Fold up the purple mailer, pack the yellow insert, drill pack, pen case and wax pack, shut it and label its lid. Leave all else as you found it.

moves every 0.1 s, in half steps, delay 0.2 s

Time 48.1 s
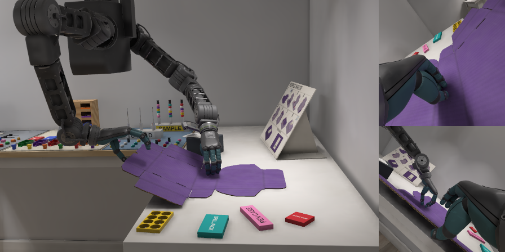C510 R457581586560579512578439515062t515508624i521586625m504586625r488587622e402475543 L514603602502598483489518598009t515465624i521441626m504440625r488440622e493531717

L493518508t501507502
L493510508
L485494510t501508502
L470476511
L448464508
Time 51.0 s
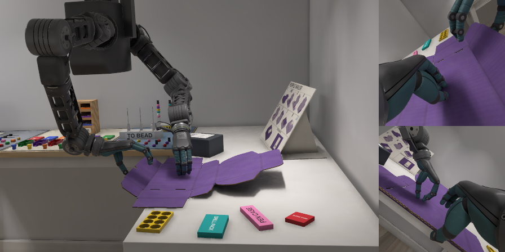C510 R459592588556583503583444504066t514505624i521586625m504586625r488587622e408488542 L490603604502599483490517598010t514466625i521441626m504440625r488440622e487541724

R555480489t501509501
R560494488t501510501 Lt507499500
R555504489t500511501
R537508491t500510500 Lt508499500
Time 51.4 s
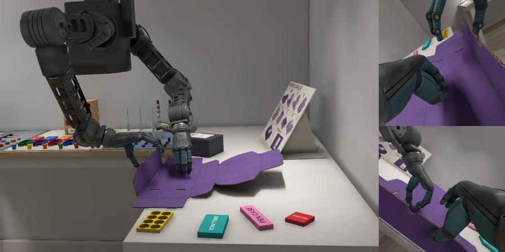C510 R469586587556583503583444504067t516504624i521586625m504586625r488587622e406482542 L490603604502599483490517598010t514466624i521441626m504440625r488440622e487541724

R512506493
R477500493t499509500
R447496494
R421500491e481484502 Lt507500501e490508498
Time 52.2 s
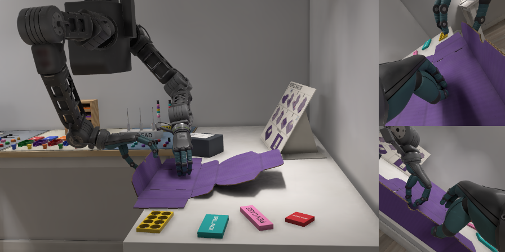C510 R463586584556583503582444504057t516513625i521586625m504586625r488587622e404480543 L490603604502598483490517598007t516462623i521441626m504440625r488440622e487541724

R507456433496488498500t500495500 L494528502
R535474441493480495500t500495500 Lt505506502
R557496449489472493500t500496500
R574514458487468490500 Lt505507502
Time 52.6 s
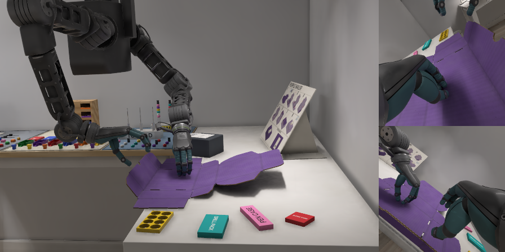C510 R458579572557582504582443509059t515512624i521586625m504586625r488587622e398468545 L490603604502598482490518598008t516463624i521441626m504440625r488440622e487541724

R580520462487466490500 Lt504507502
R581522463485466491500
R581522463485466491500 Lt504508502
R581522463484466490500
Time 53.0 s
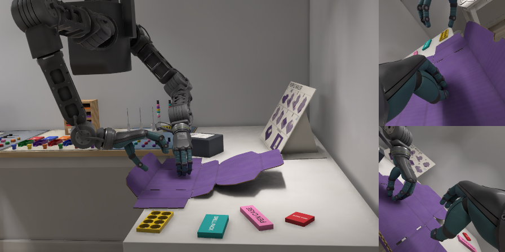C510 R472580564560579510574440530062t515508624i521586625m504586625r488586622e401471544 L490603604502598482490518598008t516464624i521441626m504440625r488440622e487541724

R581524463485464491500 Lt504508502
R581524463485466491500 Lt503508502
R579522465485466491500 Lt503509502
R575522466487468490500
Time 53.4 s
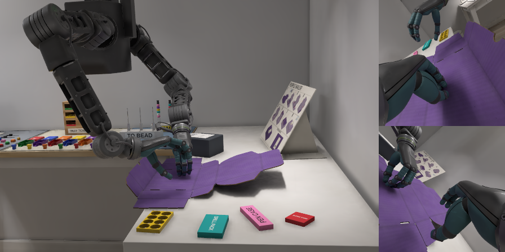C510 R491585555562576517558440556063t515508624i521586625m504586625r488587622e408482542 L490603604502598482490518598009t516464624i521441626m504440625r488440622e487541724

R569520468488470492500
R552518476491476495500 Lt503509502
R536510484492484496500
R515506493 Lt503510503
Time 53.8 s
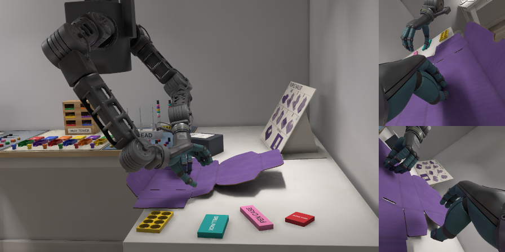C510 R507589549563574525540443572063t515508624i521586625m504586625r488587622e419495542 L490603603502598482490518598009t516465624i521441626m504440625r488440622e487541724

R503502498
R497502500500500500500 Lt503510503
hold
hold
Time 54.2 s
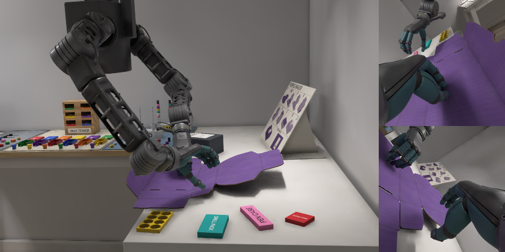C510 R510589547562574526536444575063t515508624i521586625m504586625r488587622e424500543 L490603603502598482490518598009t515465624i521441626m504440625r488440622e487541724

R498508501t500505500i500490500m500490500r500490500 Lt503510502
R503516500500498500500
R511528501t500505500i500495500m500495500r500495500
R517536502500496500500t500504500i500498500m500497500r500497500e537532514 Lt503510502
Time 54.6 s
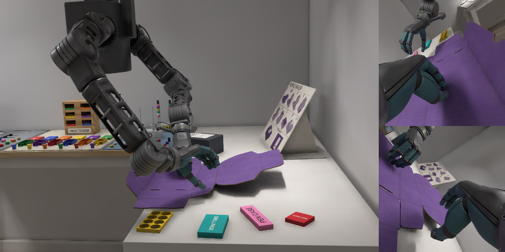C510 R511590547562574526535444575055t515510624i521580626m504581625r488581622e424500544 L490603603502598482490518598010t515465624i521441626m504440625r488440622e487541724

R516540507498496501500t500504500
R514538512498496501500t500504500 Lt503511502
R505530522t501506499i500496499m500498499
R497518531500498500500t501500500i500499500m500500499 Lt503511503
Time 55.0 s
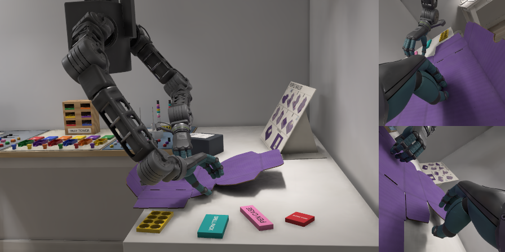C510 R514597548561574527533444576045t515516624i521576625m504576625r488576622e430506546 L490603603502598482490518598010t515465624i521441626m504440625r488440622e487541724

R488504533497496502500t500500501m500501500
R482498532495494507500t500499501
R477490532490488513500
R472488532487482516500t506505500
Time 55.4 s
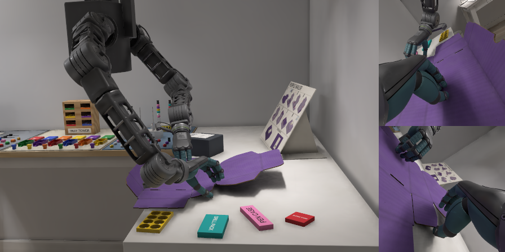C510 R514599553560575527532446578046t511515625i521575625m504576625r488576622e431508547 L490603603502598482490518598011t515466625i521441626m504440625r488440622e487541724

R471482534483478521500t511508500
R468480536483478524500t514510500 Lt502508502
R475474536482478522500t510509499
R479474532481478521500t506506499 Lt503510502
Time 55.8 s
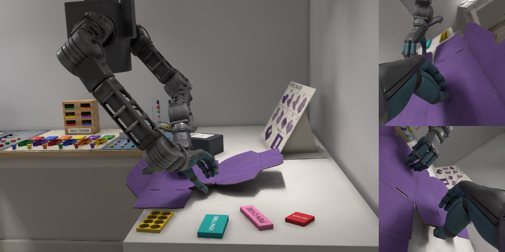C510 R510596558548584525527458587045t513515624i521575625m504576625r488576622e428501544 L490603603502598482490518598011t515466625i521441626m504440625r488440622e487541724

R485478532481478521500t503503500
R487482531482480519500t501501500
R492486525486484514500t499501500
R493492516492490509500t498500500 Lt503510501
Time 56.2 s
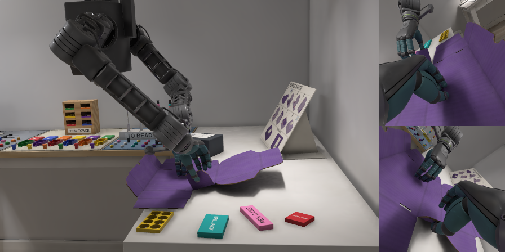C510 R506592564532593519518474595040t520521624i521575625m504576625r488576622e424493542 L490603603502598482490518598010t515466625i521441626m504440625r488440622e487541724

R495498509497496505500t498500500
R497500505t497500500
Rt498500500
Rt498500500 Lt503510503
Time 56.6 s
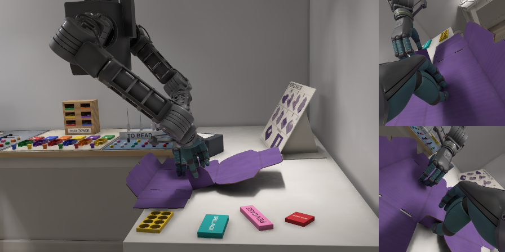C510 R505590566526595516514480597041t518519624i521575625m504576625r488576622e424492542 L490603603502598482490518598010t515466623i521441626m504440625r488440622e487541724

Rt498500500
Rt498500500
hold
R497502502t498501500
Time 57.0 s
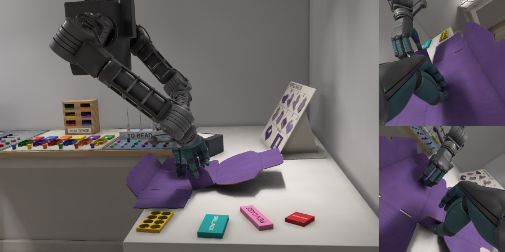C510 R505590567526595516514480597042t516518624i521575625m504576625r488576622e424492542 L490603603502598482490518598010t515465624i521441626m504440625r488440622e487541724

hold
Rt499501500
R497502502
hold
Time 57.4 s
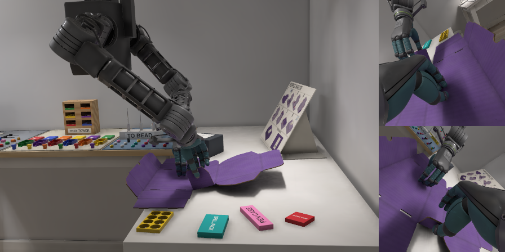C510 R505590567526595516514480597043t514517624i521575625m504576625r488576622e424492542 L490603603502598482490518598010t515466624i521441626m504440625r488440622e487541724

Lt504510503
Rt501501500i500495500m500495500r500495500
hold
Ri500495500m500495500r500494500
Ri500495500m500495500r500494500
Ri500495500m500495500r500494500
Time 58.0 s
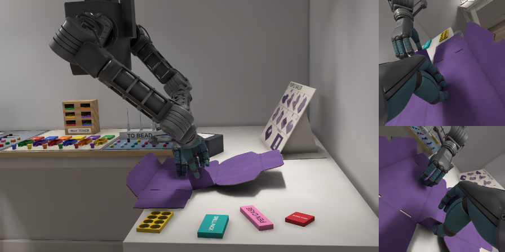C510 R505590567526595516514480597039t515517625i521571625m504572625r488572622e424492542 L490603603502598482490518598010t515465624i521441626m504440625r488440622e487541724

Ri500495500m500495500r500494500
Ri500495500m500495500r500494500
Ri500495500m500495500r500494500
Ri500494500m500495500r500494500
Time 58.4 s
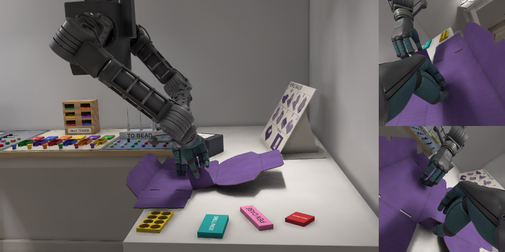C510 R505590567526595516514480597033t515517625i521565626m504566625r488564622e424492542 L490603603502598482490518598010t515465624i521441626m504440625r488440622e487541724

Ri500494500m500495500r500494500
Ri500494500m500495500r500494500
Ri500494500m500495500r500494500
Ri500494500m500495500
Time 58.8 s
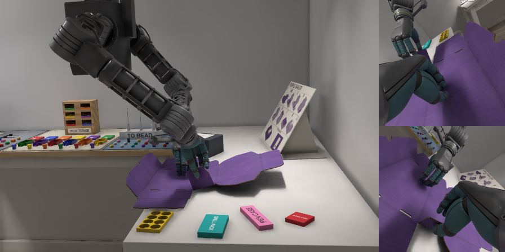C510 R505590567526595516514480597026t515517625i521558626m504559625r488556622e424492542 L490603603502598482490518598010t515465624i521441626m504440625r488440622e487541724

Ri500495500m500495500
Rt500506500i500498499m500499500r500496499
Rt501514498i499495497m500499499
Rt502526494i499489494m500496497
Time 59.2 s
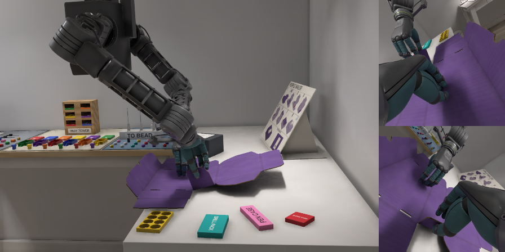C510 R505590567526595516514480597020t515517625i521552626m504553625r488551622e424492542 L490603603502598482490518598010t515465624i521441626m504440625r488440622e487541724

Rt503533489i499486492m500493496r500499500
Rt503528489i499488492m500493496
Rt503527489i498483491m501492497r501494497
Ri498481490
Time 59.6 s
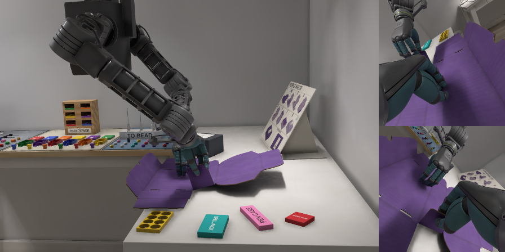C510 R505591567526595516514480597000t515533622i520546623m504549622r487549622e424492542 L490603603502598482490518598010t515465624i521441626m504440625r488440622e487541724

Rt503527489i497480490m501492498r502493497
Rt503528488
hold
hold
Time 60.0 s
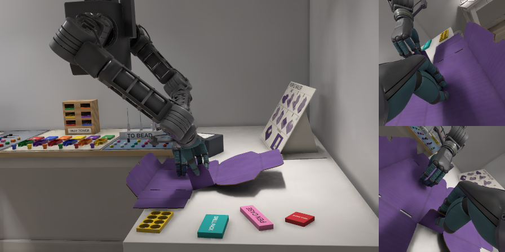C510 R505590567526595516514480597000t515533623i521544623m506546623r488548621e424492542 L490603603502598482490518598010t515465624i521441626m504440625r488440622e487541724

R490502503498500501500
R483502504
R468504505497502502500
R455508508497506502500
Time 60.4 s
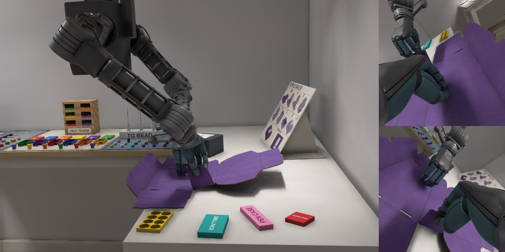C510 R504590567526595515514481597000t515532623i521544623m506546623r488547621e424492542 L490603603502598482490518598010t515466624i521441626m504440625r488440622e487541724

R444514514497512502500t505530487i497483490r500496498
R441522519498518501500
R442530523499524498500 Lt501509502
R446538525498530497500 Lt500509502
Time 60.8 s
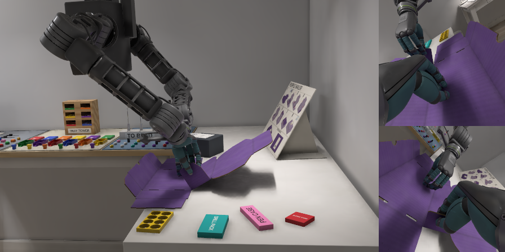C510 R498590568527596511519483597000t513533623i521544623m506546623r488548621e419489541 L490603603501598482490518598011t517466625i521441626m504440625r488440622e487541724

R453544525499534496500t507529488i497484491
R461546521500534497500 Lt500509502
R470542517499528498500
R476538512500520500500 Lt500509502
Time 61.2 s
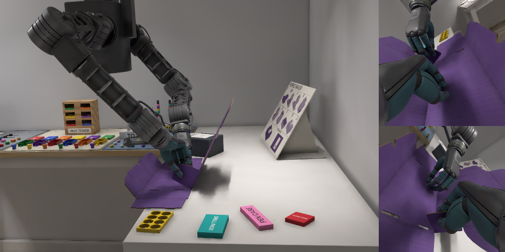C510 R491594572533594504537483591000t511534622i521545624m506547624r487549622e411485542 L490603603501598482490518598010t516466625i521441626m504440625r488440622e487541724

R482534507
R486530501501504502500
R489524499
R487524500501502504500 Lt500508501
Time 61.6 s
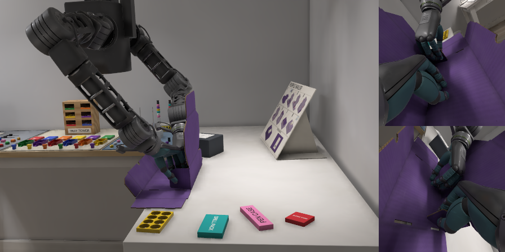C510 R487599574535594500547483587000t511534622i521545624m506547624r487549622e410485542 L490603603501598482490518598010t515466625i521441626m504440625r488440622e487541724

hold
hold
hold
hold
Lt500507502e507494497
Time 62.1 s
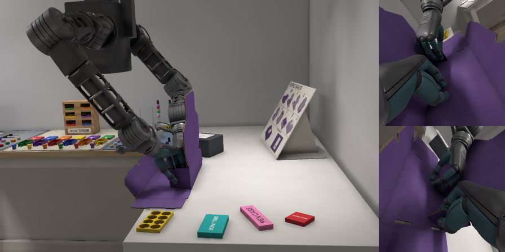C510 R487599573535594500547483587000t510535622i521545624m506547624r487549622e410485542 L490603603501598482489518598011t516466624i521441626m504440625r488440622e486541724

Le527474492
Lt500507503e537458486
Le538452480
Lt500507503e532452477
Le527454473
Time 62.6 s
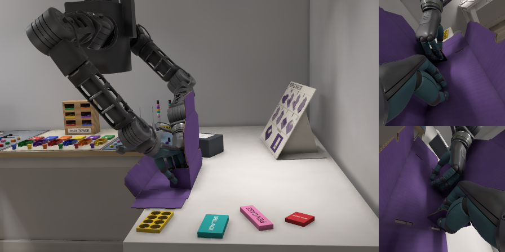C510 R487599573535594500547483587000t510535622i521545624m506547624r487549622e410485542 L490603603501598482490518598010t515466624i521441626m504440625r488440622e492535722

Lt500507502e520456471
L500532510e515458470
L502532509500498497500e509464470
L502528509t500517501i500491500m500492500r500491500e504474476
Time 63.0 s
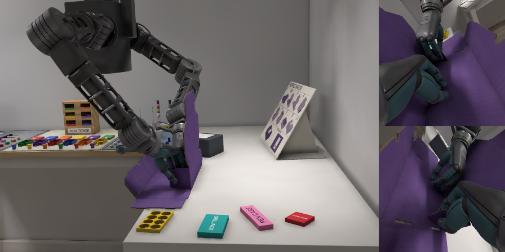C510 R487599573535594500547483587000t510535622i521545624m506547624r487549622e410485542 L489603603501598482490518598009t515465625i521441626m504440625r488440622e499523717

L499516508t499528500i500483500m500484500r500487500e502490490
L499498508t498531500e503500507
L498472514500496500500t498533500i500492500r500491500e512494518
L498458520498492501500t499524499e517492530
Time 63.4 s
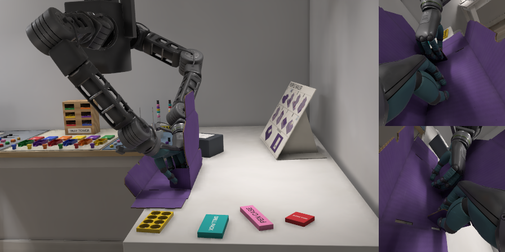C510 R487599573535594500547483587000t510535622i521545624m506547624r487549622e410485542 L489603603502599483490517598014t516465624i521436626m504436625r487435622e502515712

L494456525496484501500t500501500e513510546
L487472538494476499500t501488501e503536559
L483488549493468501500t501485501e493556567
L484498554491462502500e483564568
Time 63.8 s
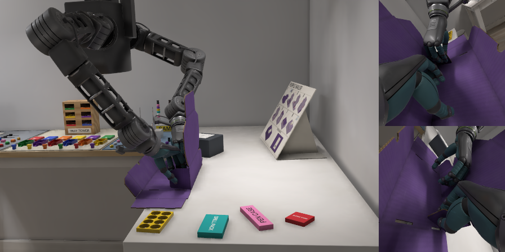C510 R487599573535594500547483587000t510535622i521546624m506547624r487549622e410485542 L489596606502598482484518597058t514498624i521425626m504424625r487424622e505514718

L487504557491460502500
R490520500 L491504556491460502500
R490516500 L495504555493462501500
R490510500 L500504554493462501500
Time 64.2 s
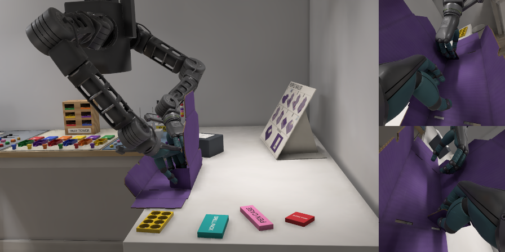C510 R487599573535594500547483587000t510535622i521546624m506547624r487549622e410485542 L487594616507597478461523589044t515483625i521425626m504424625r487423622e502526731

R490502500 L500502554493462501500e474536541
R490498500 L501502553491460502500e473532537
L504502553491460502500
R498506501 L506504552493460501500
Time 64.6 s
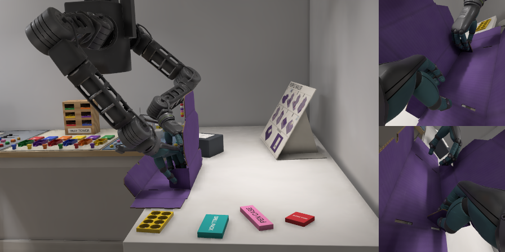C510 R487599573534594499547483587000t511535622i521546624m506548624r487549622e410485542 L487594626512596475439527574044t515483625i521425626m504424625r487423622e496535741

R498516501 L506504552493462501500
R499522498 L507502551493462501500
R499524498 L517504550493462501500e476520522
R502522499 L526502548493462501500e479516519
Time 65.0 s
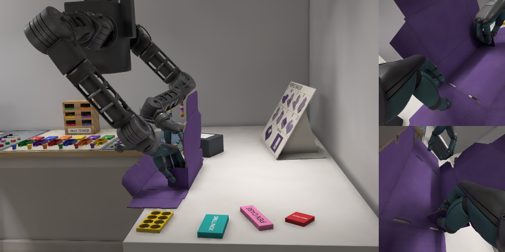C510 R486599574534594500547483586000t511535622i521546624m506547624r487549622e409484542 L488594637518595474421530553044t515483625i521425626m504424625r487423622e490541748

R502522499 L537502547493462501500e484512518
L546504545493462501500e484512515
L553506537493464501500e488508510
L553508522494470499500e490508498
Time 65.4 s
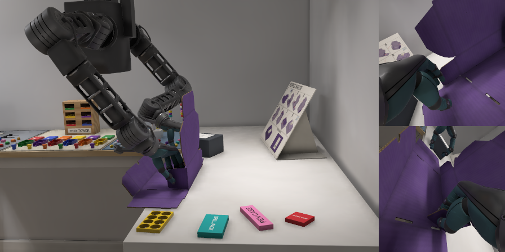C510 R486599574535594500547483586000t511535622i521546624m506547624r487549622e410485542 L493595646524594474410531529044t515483625i521425626m504424625r487423622e486545753

L546510494497478500500e494506477
L532512467497488500500e497508454
L507510445500494500500e493508439
L484508441502498499500e486510434
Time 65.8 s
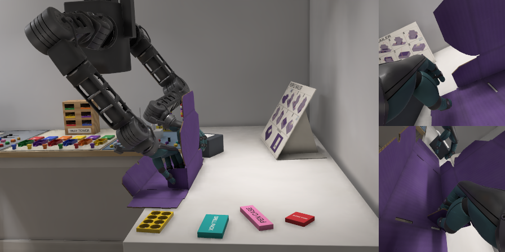C510 R486599574535594500547483586000t511535622i521545624m506547624r487549622e410485542 L504596650529593476406532508044t515483625i521425626m504424625r487423622e484546752

R500516497 L461504452505500496500e480512439
R502510499 L447504468507500492500e476514450
R502502499 L437504476510500490500e470514453
R502498499 L437504469507500489500e467512449
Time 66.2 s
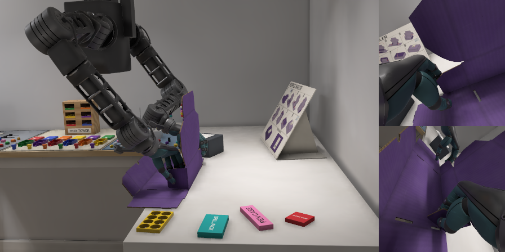C510 R486599574534594500547483586000t511535622i521546624m506547624r487549622e410485542 L502598639531592477406533505044t515483625i521424626m504424625r487423622e481548740

L446504458501500489500e466508445
R499504498 L463506448493498491500e468504444
R499512498 L481504438484498493500
R498520501 L499502434479498493500
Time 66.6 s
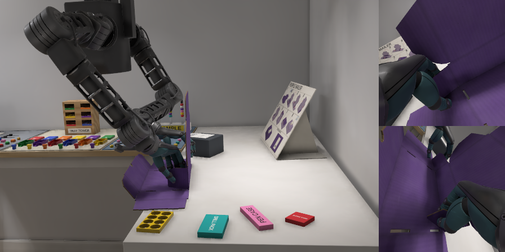C510 R486599574534594500547483586000t511535622i521546624m506547625r487549622e409484542 L491598633537591481408539507044t515483625i521424626m504424625r487423622e475551730

R498522504i497480489r501498499 L517502438482498494500
R496524508i497481490m499494496r501498499 L525500442488500497500i502502499
L521496450493504498500t501502500i505504500e507482461
L507492464i506506500e510486474
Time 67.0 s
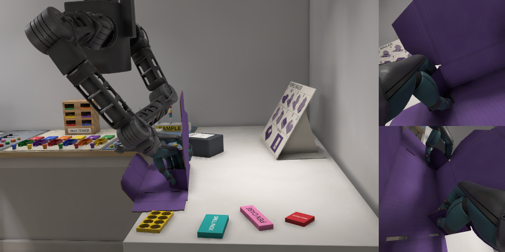C510 R487599572534594499548484586000t511534622i521546624m506546624r488545620e410484542 L491600623543586473410544498043t514481625i517422626m504424625r487423622e470551721

R492516519 L485492484502508499500t501504500i507508500e498500494
R492510522 L465494505507508499500t501505500i508509499e478518515
R492502522 L456496528516508498500t501505500i508510499e467528532
R496498521 L460494550523508497500t499502500i505503500e462530546
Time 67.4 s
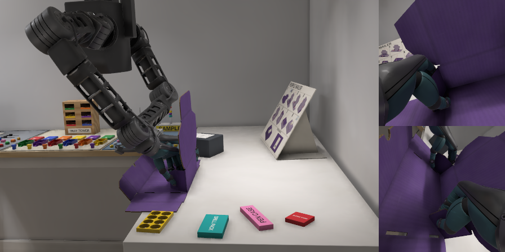C510 R487599571534594497549485586000t511531623i520545624m504544622r489544620e409484542 L495600619544585472411545496043t515479624i516419625m504424625r487423622e470549718

L473494562530506496500t497496500i502500500m500501500r500504500e464530554
R499506508 L480490575529506497500t498490499i499500500m500503499e461530567
R500514503t506528488m501493496r500497498 L476484586518506501500t499501500m500499500r500499500e461530585
R498520501 L463480594508508504500m500499500
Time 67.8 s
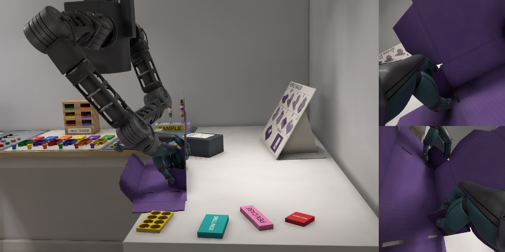C510 R486598573534594499548484586000t512533622i521546624m504546623r488545620e409484542 L487599627545588482411546505042t516481624i522424625m504424625r487424622e463555725

R501524502 L453478599501508504500
R503522500 L448484588499508506500
Rt507529488m501495497r501499500 L441500573
L439516549500502503500e480504539
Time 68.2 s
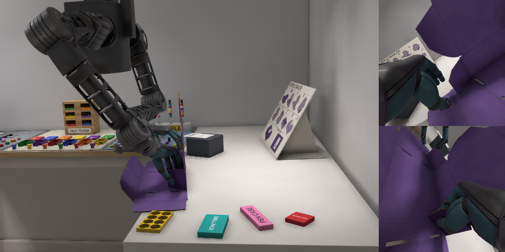C510 R486600573534594500547483586000t511533622i521546624m504545623r488544620e410485542 L480595645543590487411544513042t515481624i521424625m504424625r487424622e458559744

L450522524e483504514
L468520511
L484512502500500500500
hold
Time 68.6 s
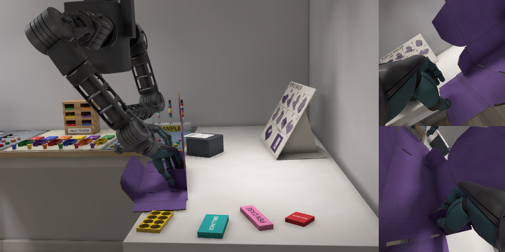C510 R486600573534594499548483586000t511534622i521546624m504546623r489545620e410485542 L469596655540590485410542515043t515482624i521424625m504424625r487423622e454560754

hold
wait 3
L504498505
hold
hold
